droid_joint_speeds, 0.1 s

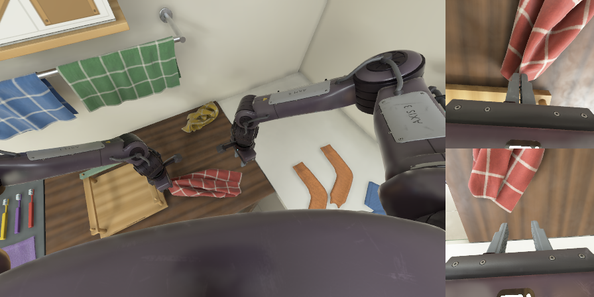R joints 84 27 -121 92 -56 -6 46, 442 -128 882, 0 0 -100, 94 33 0, 39. L joints 68 43 -110 97 -52 -18 69, 398 177 832, 2 -7 -100, -94 -33 1, 2. Torso joints 863. Base. Head -8 60. Camera 123 -8 1556, 49 -7 -87, -14 -99 0

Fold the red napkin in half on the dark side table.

[-0.05, 0.01, 0.02, -0.01, 0.00, -0.03, 0.12, 0.65, 0.00, 0.00, 0.00, 0.00, 0.00, 0.00, 0.00, 0.97, -0.001, 0.000, 0.000, 0.00, 0.00, 0.00]
